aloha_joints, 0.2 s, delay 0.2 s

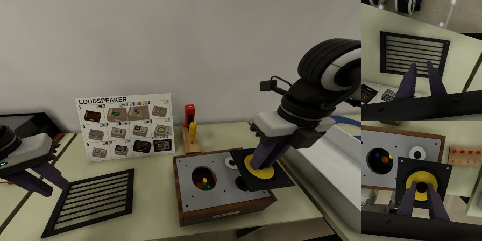R joints 92 71 -66 136 -71 108 73, 292 -273 1000, 0 -1 -100, -8 -100 1, 25. L joints 114 70 -106 124 -79 92 -108, 360 299 950, 0 0 -100, -33 95 0, 24. Torso joints 328. Base. Camera 154 -17 1308, 76 -15 -64, -19 -98 0
[1.995, 1.225, -1.846, 2.170, -1.385, 1.597, -1.882, 0.19, 1.608, 1.233, -1.160, 2.370, -1.233, 1.878, 1.269, 0.20, 0.328, 0.000, 0.000, 0.000]

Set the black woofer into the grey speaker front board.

[1.992, 1.227, -1.848, 2.172, -1.387, 1.594, -1.882, 0.19, 1.660, 0.864, -1.296, 2.271, -1.298, 1.793, 1.494, 0.00, 0.329, 0.000, 0.000, 0.000]
